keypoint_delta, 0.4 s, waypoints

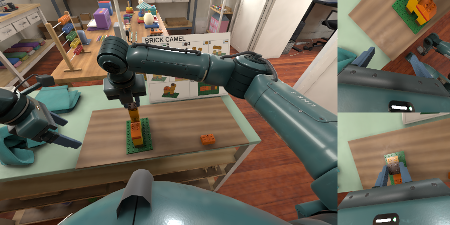R -130 334 364, -6 95 30, 98 0 20, 31. L -291 334 241, 24 94 24, 70 0 -71, 100. Base. Camera 1204, 0 72 69, 100 0 0

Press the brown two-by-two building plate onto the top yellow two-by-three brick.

R500504498530500506470500493 L500500500500500500499500500 B500500500
